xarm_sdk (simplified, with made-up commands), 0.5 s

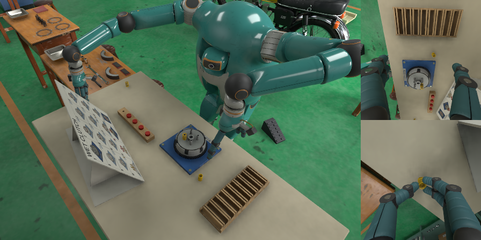R 627 -357 40, 4 4 -100, 64 77 6, 6, tips 0 -12 145, 12 11 146, -12 11 146. L 427 348 204, 0 1 -100, 100 0 0, 126, tips 0 76 145, 12 -74 146, -12 -74 147. Base. Camera 882 630 848, -46 -52 -72, -76 65 1
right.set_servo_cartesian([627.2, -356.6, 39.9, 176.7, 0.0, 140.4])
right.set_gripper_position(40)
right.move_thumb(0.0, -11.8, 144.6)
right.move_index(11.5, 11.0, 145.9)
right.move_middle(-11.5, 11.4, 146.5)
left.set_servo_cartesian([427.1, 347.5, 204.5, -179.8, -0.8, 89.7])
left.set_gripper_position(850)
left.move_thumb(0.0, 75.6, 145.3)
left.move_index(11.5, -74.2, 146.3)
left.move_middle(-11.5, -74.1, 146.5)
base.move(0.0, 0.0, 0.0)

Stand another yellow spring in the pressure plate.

right.set_servo_cartesian([585.7, -286.1, 82.8, 176.7, 0.0, 139.9])
right.set_gripper_position(0)
right.move_thumb(0.0, -0.1, 139.9)
right.move_index(11.5, 2.3, 142.0)
right.move_middle(-11.5, 1.5, 142.4)
left.set_servo_cartesian([427.0, 347.6, 204.6, -179.9, -0.7, 89.7])
left.move_thumb(0.0, 75.9, 144.6)
left.move_index(11.5, -73.5, 146.4)
left.move_middle(-11.5, -73.2, 146.3)
base.move(0.1, 0.0, 0.0)
